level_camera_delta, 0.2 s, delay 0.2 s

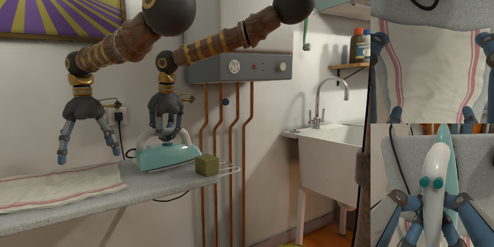R -85 187 882, -9 98 19, -33 15 -93, 3, tips 0 -14 175, 11 0 175, 1 9 174, -7 -2 173. L -335 195 766, 0 100 0, 95 0 -33, 195, tips 0 110 179, 110 0 179, 0 -110 179, -110 0 179. Camera 1181, -1 15 99, 100 4 0

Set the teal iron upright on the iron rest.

R513469505500512500497t500518488i470500478m501464467r529503475 L500500499
